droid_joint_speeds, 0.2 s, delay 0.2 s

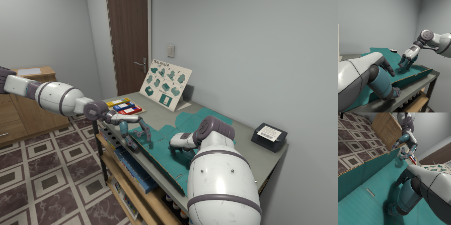R joints 65 33 -47 90 80 -70 -65, 736 -72 22, 24 6 -97, -13 99 3, 44, tips 21 15 153, 21 104 155, 8 54 93. L joints 66 60 -73 112 79 -8 27, 638 89 57, 1 -73 -68, -90 29 -33, 25, tips 19 -27 153, 22 -91 155, 8 -54 93. Torso joints 499. Base. Camera 346 -378 509, 61 63 -48, 74 -67 5

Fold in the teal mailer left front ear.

[0.00, 0.00, 0.00, 0.00, 0.00, 0.00, 0.00, 0.58, 0.005, 0.003, 0.005, -0.001, -0.007, 0.003, 0.000, 0.000, 0.000, -0.39, -0.03, 0.46, -0.11, 0.93, -0.22, -1.01, 0.78, 0.000, 0.000, 0.000, 0.000, 0.000, 0.000, 0.000, 0.000, 0.000, 0.000, 0.000, 0.000, 0.00]
